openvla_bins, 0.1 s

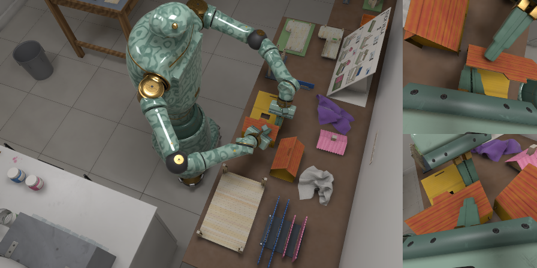R 306 -14 1570, 62 -31 72, 73 57 -37, 0. L 351 -31 1593, -12 83 55, -92 -30 25, 1. Base. Camera 1510, -9 -47 -88

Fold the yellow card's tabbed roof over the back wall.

128 128 128 128 128 128 0 128 128 128 128 128 128 1 128 128 128
